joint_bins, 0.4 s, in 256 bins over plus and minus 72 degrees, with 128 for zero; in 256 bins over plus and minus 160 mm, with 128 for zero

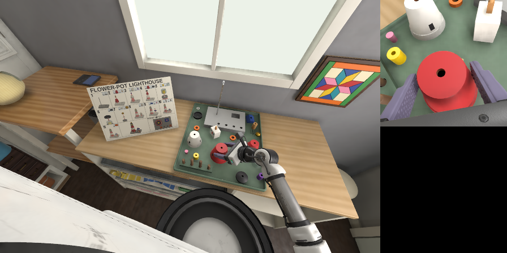R joints 98 61 -106 125 -91 56 -45, 630 -8 71, 32 68 -66, 91 -42 0, 71. Torso joints 671. Base. Camera 242 24 697, 60 20 -78, 32 -95 0

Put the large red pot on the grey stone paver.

126 130 133 131 130 129 133 143 128 128 128 128
